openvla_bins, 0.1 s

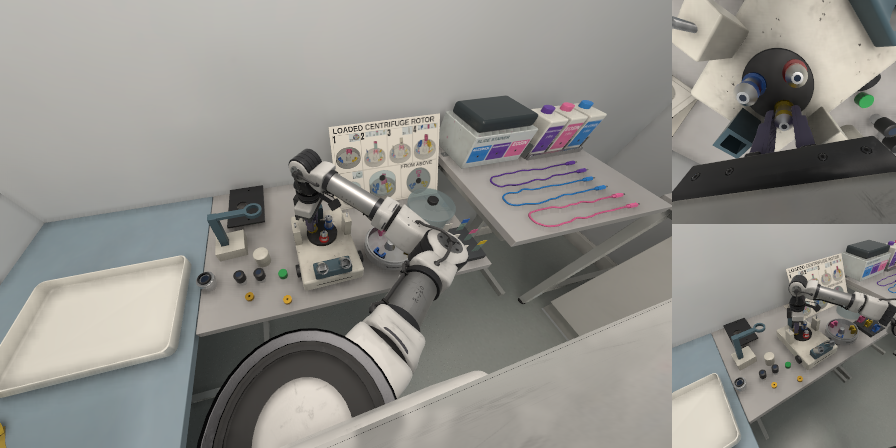R -75 0 746, 0 64 77, -31 73 -61, 22. Base. Head -17 50. Camera 1450, 0 -64 -77

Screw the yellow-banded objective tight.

128 128 128 128 128 128 87 128 128 128 128 128
